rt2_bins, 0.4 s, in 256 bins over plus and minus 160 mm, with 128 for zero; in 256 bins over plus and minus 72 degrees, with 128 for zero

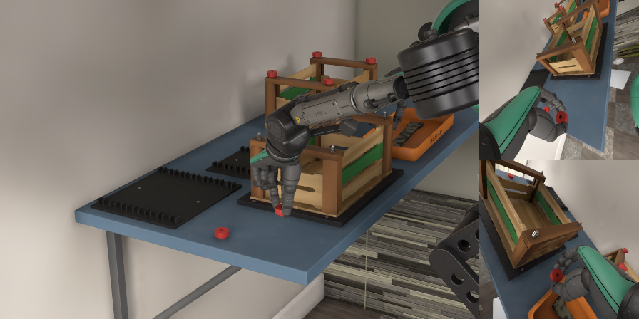R 384 -214 94, 0 0 -100, 87 49 0, 19, tips 15 31 124, 24 65 125, 6 63 124, -10 42 56, -22 41 51. L 359 307 97, 1 0 -100, -70 72 -1, 19, tips 15 -29 124, 24 -62 126, 6 -64 125, -10 -42 56, -22 -42 51. Base. Camera -284 1435 667, 51 -79 -35, -84 -54 -3

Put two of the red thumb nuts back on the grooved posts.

0 128 128 154 128 128 128 243 128 128 128 128 128 128 128 128 128 128 128 128 128 128 128 128 128 153 128 128 128 243 128 128 128 128 128 128 128 128 128 128 128 128 128 128 128 128 128 128
